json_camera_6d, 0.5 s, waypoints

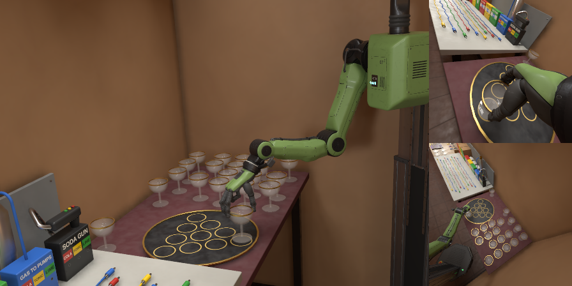R 89 230 1548, 12 99 12, -95 15 -26, 77, tips 16 2 125, 24 95 126, 6 93 125, -10 43 56. Base. Camera 774, -8 -96 -28
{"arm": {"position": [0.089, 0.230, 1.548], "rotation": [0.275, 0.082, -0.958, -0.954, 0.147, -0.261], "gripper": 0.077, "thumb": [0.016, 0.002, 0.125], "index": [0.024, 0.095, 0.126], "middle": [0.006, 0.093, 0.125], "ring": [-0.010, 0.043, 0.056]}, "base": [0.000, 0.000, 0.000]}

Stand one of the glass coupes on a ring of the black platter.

{"arm": {"position": [0.090, 0.240, 1.552], "rotation": [0.275, 0.081, -0.958, -0.954, 0.146, -0.261], "gripper": 0.062, "thumb": [0.015, 0.008, 0.125], "index": [0.024, 0.091, 0.127], "middle": [0.006, 0.089, 0.125], "ring": [-0.010, 0.042, 0.056]}, "base": [0.000, 0.000, 0.000]}
